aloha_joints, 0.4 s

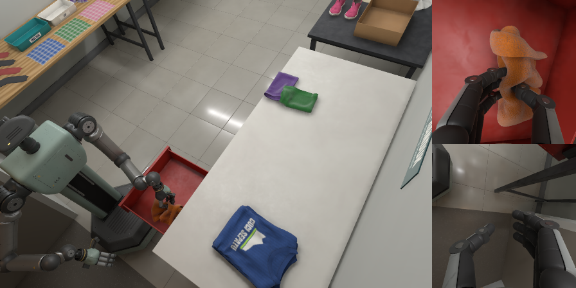R joints 1 48 -13 125 -71 -39 97, 446 -225 752, 40 28 -87, 86 20 46, 32, tips 0 -25 145, 23 23 147, 0 24 147, -23 23 146. L joints 9 3 -14 105 56 -102 56, 525 190 723, 24 -15 -96, 8 -98 18, 11, tips 0 19 144, 23 -2 145, 0 -9 146, -23 -2 146. Torso joints 670. Base. Camera 1259 -23 2266, -39 38 -84, 83 54 -14
[0.151, 0.049, -0.247, 1.830, 0.979, -1.784, 0.976, 0.09, 0.000, 0.019, 0.144, 0.023, -0.002, 0.145, 0.000, -0.009, 0.146, -0.023, -0.002, 0.146, 0.022, 0.842, -0.227, 2.182, -1.245, -0.686, 1.690, 0.25, 0.000, -0.025, 0.145, 0.023, 0.023, 0.147, 0.000, 0.024, 0.147, -0.023, 0.023, 0.146, 0.670, 0.000, 0.000, 0.000]

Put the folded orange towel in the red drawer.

[0.159, -0.031, -0.099, 1.755, 0.952, -1.738, 0.830, 0.00, 0.000, -0.002, 0.134, 0.023, 0.009, 0.140, 0.000, 0.001, 0.142, -0.023, 0.009, 0.140, 0.022, 0.841, -0.227, 2.182, -1.245, -0.686, 1.690, 0.25, 0.000, -0.025, 0.145, 0.023, 0.023, 0.146, 0.000, 0.024, 0.147, -0.023, 0.024, 0.146, 0.670, 0.000, 0.000, 0.000]
